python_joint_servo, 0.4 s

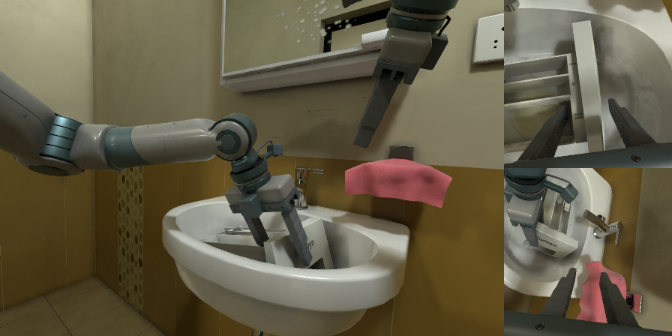R joints 94 28 -85 108 -115 68 -14, 691 9 337, 53 36 -76, 81 5 59, 42. L joints 56 38 -69 111 48 -75 68, 644 124 89, 40 -23 -88, -5 -97 24, 72. Torso joints 662. Camera 235 -76 299, 81 58 -9, 59 -81 4
right.servo_j([1.632, 0.487, -1.483, 1.893, -2.016, 1.189, -0.246])
right.gripper.move(0.042)
left.servo_j([0.985, 0.663, -1.208, 1.933, 0.845, -1.311, 1.180])
left.gripper.move(0.072)
torso.move(0.662)

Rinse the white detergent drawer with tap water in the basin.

left.servo_j([0.991, 0.672, -1.202, 1.956, 0.852, -1.325, 1.189])
